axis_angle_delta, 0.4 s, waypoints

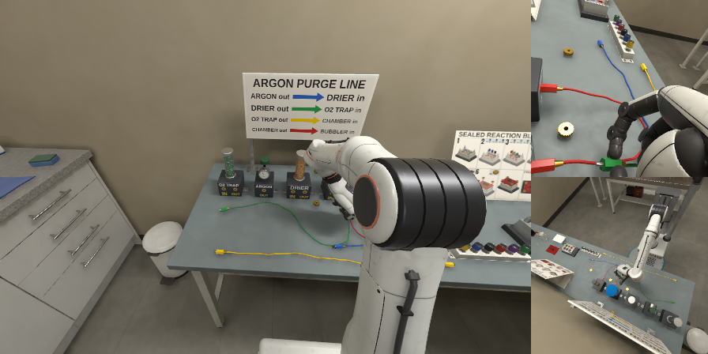R 583 -128 906, 24 -10 -97, -55 -84 -5, 0, tips 22 50 156, 36 74 156, 9 63 92, -14 60 82, -31 58 75. Base. Camera 28 161 1491, 79 4 -62, 6 -100 0

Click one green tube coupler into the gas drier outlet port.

position: -0.8 8.3 0.3; rotation: -0.09 0.05 1.00 16.6; thumb: 0.5 2.0 -1.1; index: -0.7 -1.5 -1.0; middle: 0.0 0.0 -0.1; ring: 0.0 0.1 -0.1; little: 0.0 0.1 -0.1
base: 0.0 0.0 0.0
